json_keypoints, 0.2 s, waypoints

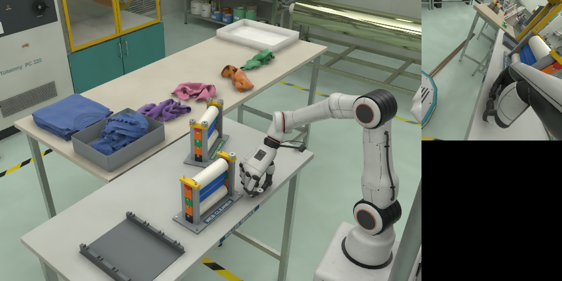R 493 -18 -1, 0 1 -100, 28 96 1, 12, tips 24 39 155, 26 84 157, 9 62 105, -14 57 94, -30 56 84. Base. Camera -46 1205 1103, 44 -71 -54, -85 -53 0
{"arm": {"points": [492.3, -18.7, 119.5, 488.0, -33.1, -0.7, 497.0, -2.0, -0.4], "thumb": [23.7, 39.1, 155.0], "index": [25.6, 83.9, 157.4], "middle": [9.2, 61.8, 105.5], "ring": [-13.8, 57.0, 94.1], "little": [-30.0, 55.9, 84.4]}, "base": [0.0, 0.0, 0.000]}

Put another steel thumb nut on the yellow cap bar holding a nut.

{"arm": {"points": [492.3, -18.7, 119.6, 488.6, -30.9, -0.5, 496.4, -4.2, -0.2], "thumb": [24.7, 44.6, 154.0], "index": [25.5, 82.4, 155.9], "middle": [9.1, 61.9, 104.6], "ring": [-13.9, 57.0, 93.2], "little": [-29.7, 55.9, 84.4]}, "base": [0.1, 0.1, 0.000]}
